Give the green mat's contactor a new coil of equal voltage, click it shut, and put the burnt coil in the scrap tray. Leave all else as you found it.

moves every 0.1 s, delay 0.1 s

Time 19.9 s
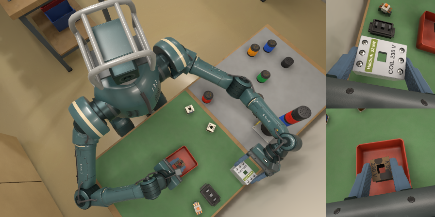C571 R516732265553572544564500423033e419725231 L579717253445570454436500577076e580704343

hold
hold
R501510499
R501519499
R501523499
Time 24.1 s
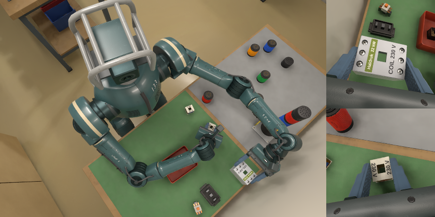C571 R557745309530571564590500457033e471726251 L579717253445570454436500577076e580704343

R500488500
R500473499
R498462491500501500500e504484494
R496464479500503500500
R493478462500506500500
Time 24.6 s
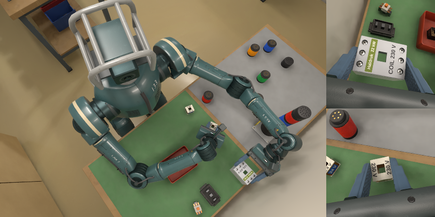C571 R556732305532571563589500455033e472721249 L579717253445570454436500577076e580704343

R490493448500508500500
R489502441500508500500
R489502441500508500500
R489502442500508500500
R489502441500509500500
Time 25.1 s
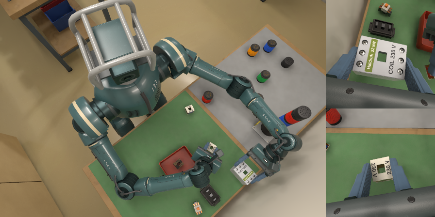C571 R550731273541571557581500441033e459720239 L579717253445570454436500577076e580704343

R489503441500509500500
R489502441500509500500
R489502441500508500500
R489502441500508500500
R489502441499508500500
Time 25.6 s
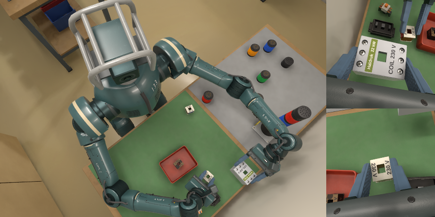C571 R545732242550571551571501430033e449717233 L579717253445570454436500577076e580704343

R489502444499509500500
R491502452500508500500
R494501465500505500500
R497500481
hold
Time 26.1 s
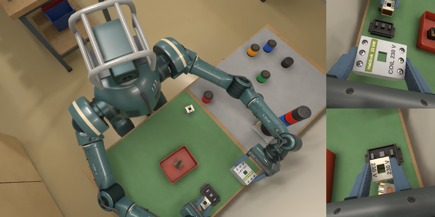C571 R542733223554571545564500423033e447713231 L579717253445570454436500577076e580704343

R500500500500501500500
hold
hold
R510502510
R521505519
